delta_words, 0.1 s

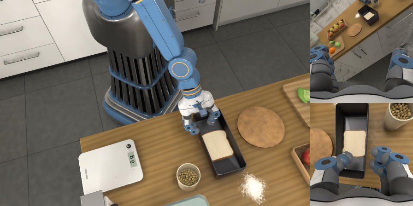R 102 768 391, 28 86 -42, -95 18 -27, 31, tips 0 -27 116, 15 26 117, -15 26 117. L 205 645 868, 7 45 -89, -92 38 13, 115, tips 0 72 116, 15 -71 117, -15 -71 117. Camera 900, -5 85 52, 100 6 0

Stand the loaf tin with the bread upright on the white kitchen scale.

R down 3 near 3 open 1t500500500i500500500m500500500 L right 0
